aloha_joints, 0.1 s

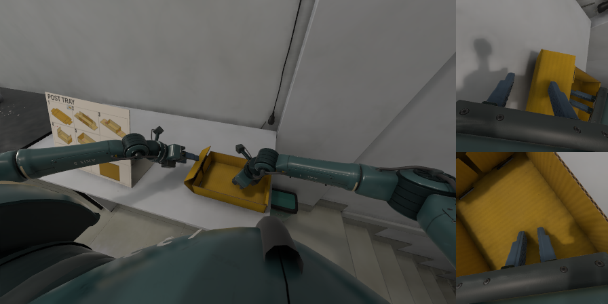R joints 70 17 -98 92 -119 51 18, 448 67 18, 20 41 -89, 90 -43 0, 20. L joints 41 77 -66 117 -114 32 51, 454 266 79, 53 -42 -74, -1 -87 49, 59. Torso joints 336. Base. Camera 105 20 535, 67 17 -72, 25 -97 0
[0.719, 1.337, -1.145, 2.043, -1.990, 0.554, 0.893, 0.54, 1.215, 0.296, -1.707, 1.607, -2.074, 0.898, 0.314, 0.18, 0.336, 0.000, 0.000, 0.000]

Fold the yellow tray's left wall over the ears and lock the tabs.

[0.717, 1.287, -1.135, 2.062, -2.079, 0.599, 0.982, 0.56, 1.198, 0.285, -1.723, 1.578, -2.072, 0.896, 0.304, 0.18, 0.335, 0.000, 0.000, 0.000]
